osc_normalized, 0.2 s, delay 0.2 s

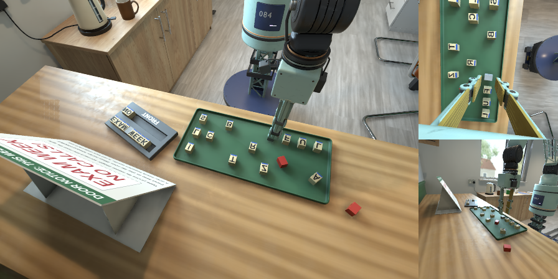R 749 144 70, 0 -1 -100, -100 6 0, 44. Camera 1179 107 592, -51 -23 -83, -33 94 -5

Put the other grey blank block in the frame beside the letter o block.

[-0.003, -0.001, -0.009, 0.000, 0.000, 0.000, 0.50]
